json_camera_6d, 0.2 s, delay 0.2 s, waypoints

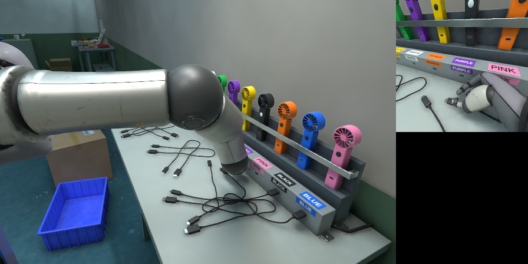R 99 111 789, -42 34 84, 89 -4 46, 3, tips 13 28 104, 13 50 106, 5 37 62, -8 33 55. Base. Camera 1269, 1 -90 -43
{"arm": {"position": [0.099, 0.111, 0.789], "rotation": [-0.190, -0.939, 0.287, 0.888, -0.039, 0.458], "gripper": 0.003, "thumb": [0.013, 0.028, 0.104], "index": [0.013, 0.050, 0.106], "middle": [0.005, 0.037, 0.062], "ring": [-0.008, 0.033, 0.055]}, "base": [0.000, 0.000, 0.000]}

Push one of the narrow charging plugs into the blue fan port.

{"arm": {"position": [0.098, 0.118, 0.795], "rotation": [-0.223, -0.933, 0.283, 0.852, -0.045, 0.521], "gripper": 0.003, "thumb": [0.013, 0.028, 0.105], "index": [0.013, 0.051, 0.106], "middle": [0.005, 0.036, 0.062], "ring": [-0.008, 0.033, 0.055]}, "base": [0.000, 0.000, 0.000]}
